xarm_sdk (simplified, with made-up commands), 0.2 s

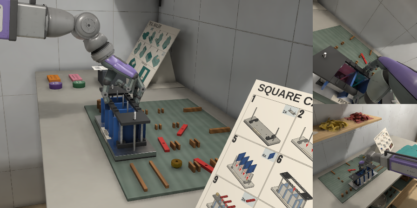R 676 -12 924, -5 -1 -100, 98 -21 -4, 70, tips 15 4 123, 24 88 123, 6 90 123, -8 29 64, -17 31 57. Base. Camera 332 -900 1229, 43 84 -32, 90 -44 4
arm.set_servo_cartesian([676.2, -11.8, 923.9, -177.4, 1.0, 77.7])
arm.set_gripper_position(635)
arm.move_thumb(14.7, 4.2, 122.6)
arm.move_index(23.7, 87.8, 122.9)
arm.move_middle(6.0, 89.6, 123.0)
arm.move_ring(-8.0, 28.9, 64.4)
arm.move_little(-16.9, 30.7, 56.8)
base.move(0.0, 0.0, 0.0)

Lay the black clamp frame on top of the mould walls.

arm.set_servo_cartesian([675.3, -11.9, 920.5, -177.4, 1.1, 77.7])
arm.set_gripper_position(498)
arm.move_thumb(16.0, 38.1, 116.7)
arm.move_index(22.7, 70.5, 123.0)
arm.move_middle(5.5, 71.1, 120.1)
arm.move_ring(-8.6, 29.3, 63.0)
arm.move_little(-16.4, 30.8, 58.0)
base.move(-0.1, 0.0, 0.0)
